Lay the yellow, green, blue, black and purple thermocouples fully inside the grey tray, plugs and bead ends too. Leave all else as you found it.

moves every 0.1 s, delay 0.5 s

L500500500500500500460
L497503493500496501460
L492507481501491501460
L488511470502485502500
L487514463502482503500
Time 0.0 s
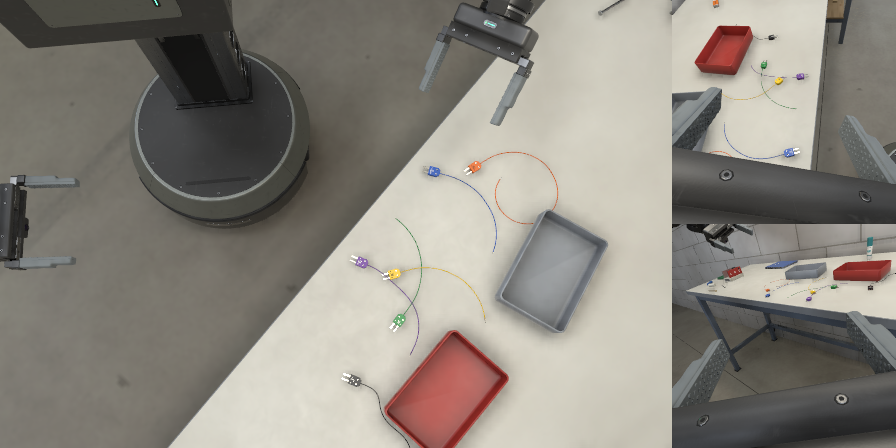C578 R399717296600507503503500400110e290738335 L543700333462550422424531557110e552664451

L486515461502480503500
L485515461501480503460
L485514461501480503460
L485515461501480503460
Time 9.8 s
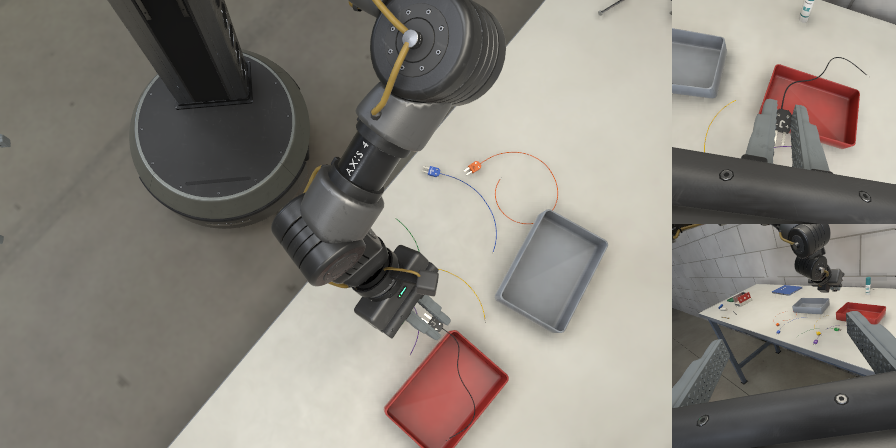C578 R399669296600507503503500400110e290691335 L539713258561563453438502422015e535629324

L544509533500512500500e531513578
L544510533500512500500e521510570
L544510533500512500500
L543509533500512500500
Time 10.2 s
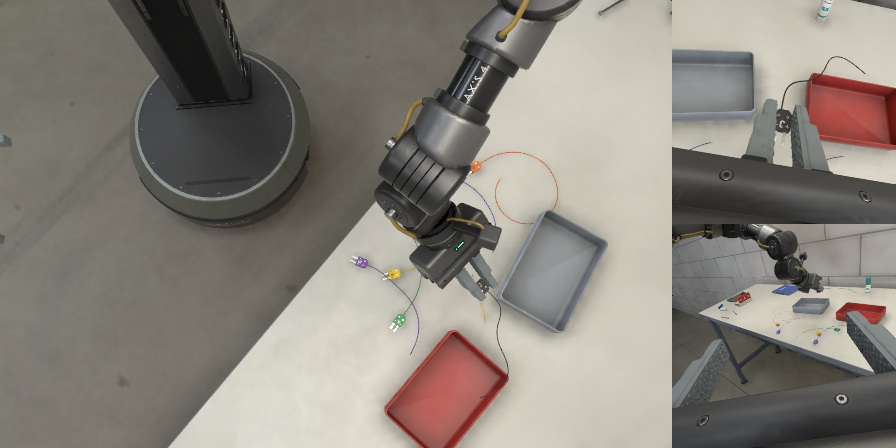C578 R399669296600507503503500400110e290691335 L558717271553564444427502432015e559636353

L543510533500513500500
L543510532500512500500
L537509528500510500500
L528506522500508500500
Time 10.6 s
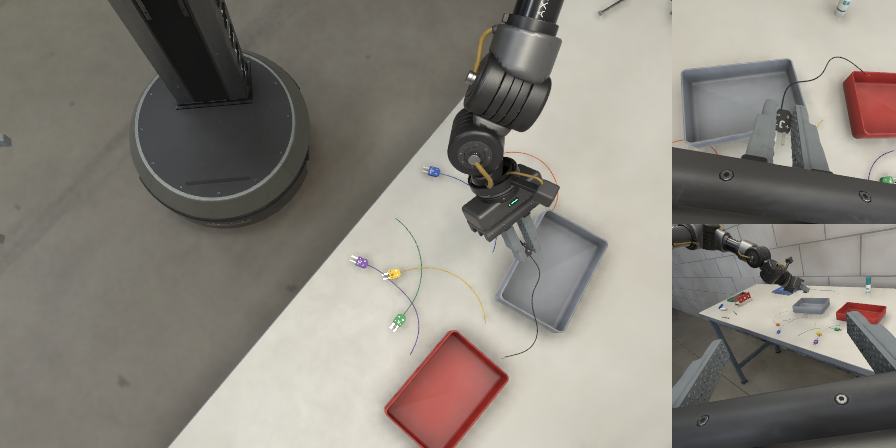C578 R399669296600507503503500400110e290691335 L576721285544564437417503444015e568640381

L516504513
hold
L500500500
hold
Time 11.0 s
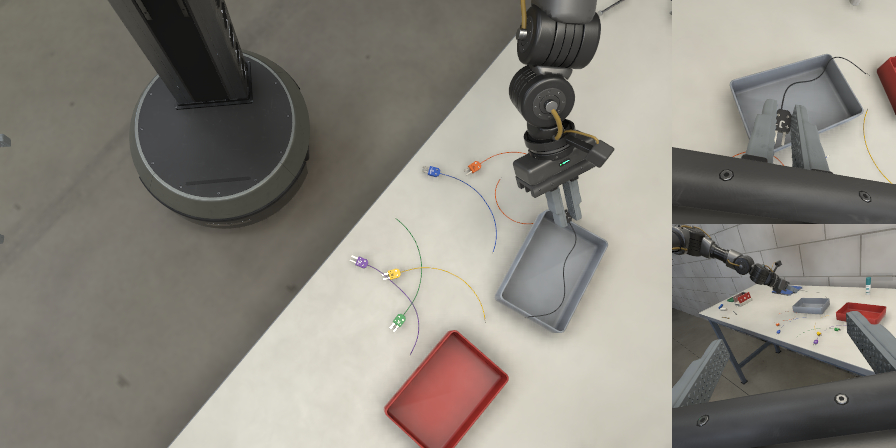C578 R399669296600507503503500400110e290691335 L593725298533564431409503459015e570640397

hold
hold
hold
hold
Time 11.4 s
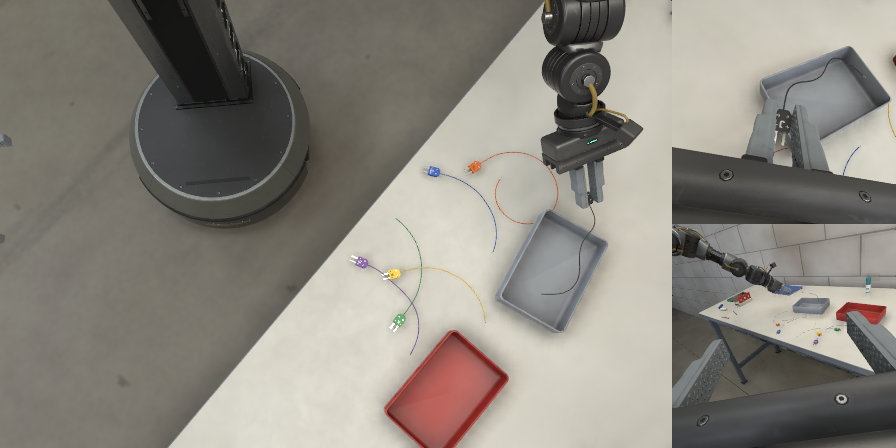C578 R399669296600507503503500400110e290691335 L599726303530564429407503464015e570640399

hold
hold
L500514500501500500500
L500528499502500499500
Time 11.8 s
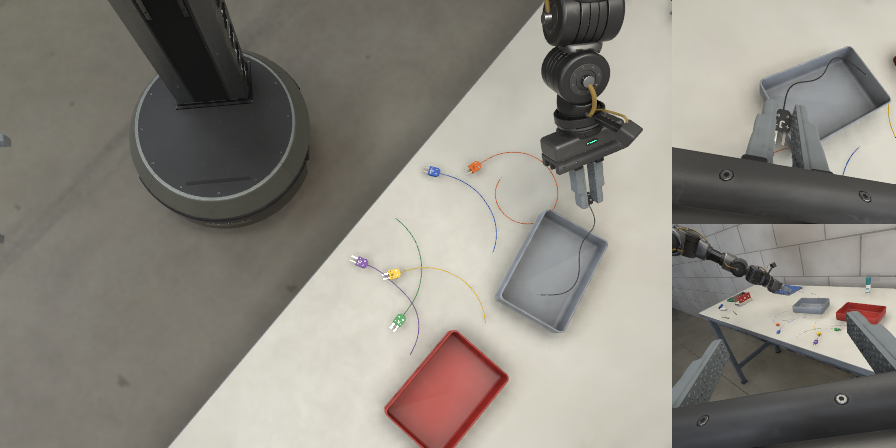C578 R399669296600507503503500400110e290691335 L599726303530564429407503463015e570640399

L497536494504497499500
L493534488505492500500e496514467
L489523481506487502500
L486511477507484503500
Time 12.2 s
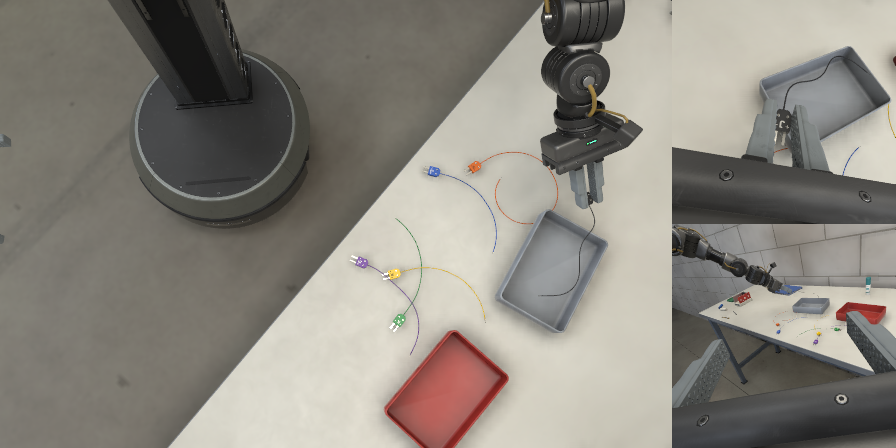C578 R399669296600507503503500400110e290691335 L599727303530564429407503463015e570640398

L486507477508485506500
L490512483509488508500
L495520490510493511500
L499523496509497512500
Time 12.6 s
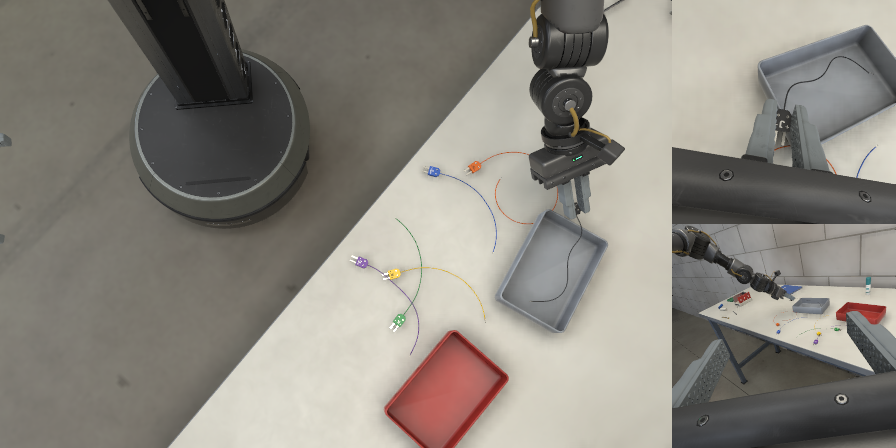C578 R400669296600507503503500400110e290691335 L597741299534568436410505457015e568645384

L500516500506499508500
hold
hold
hold
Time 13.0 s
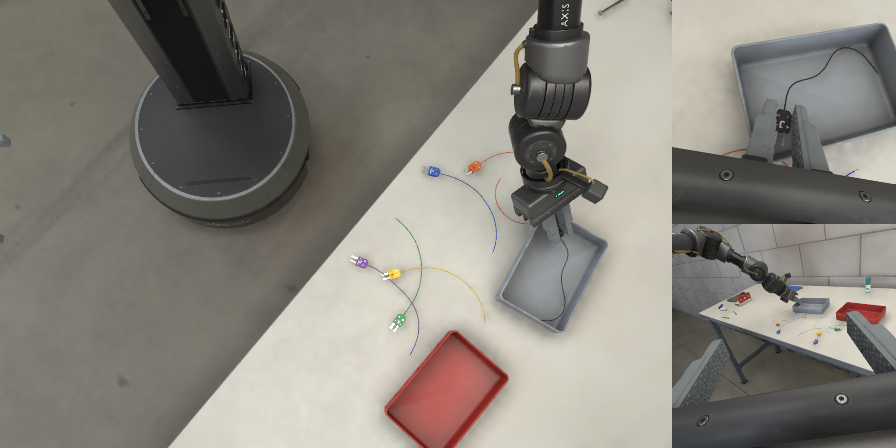C578 R399669296600507503503500400110e290691335 L592746291538578451419503442015e565648371

hold
hold
L500500500500500500511
hold
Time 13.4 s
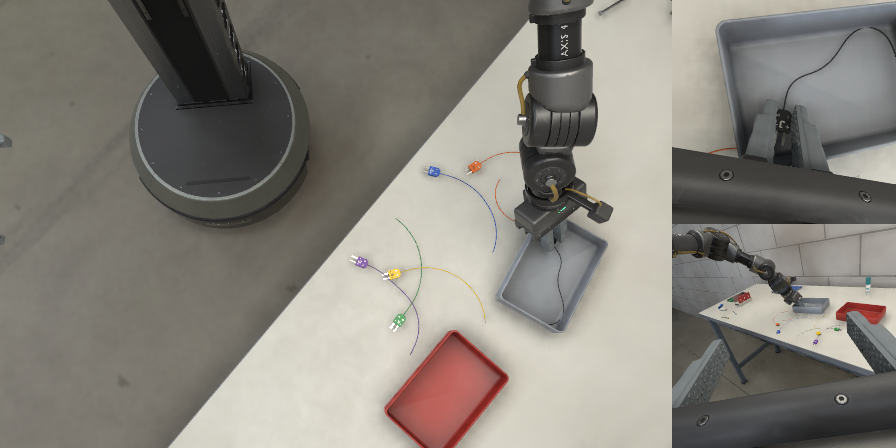C578 R400669296600507503503500400110e290691335 L593751291532585457420500440015e564649367

hold
hold
hold
hold
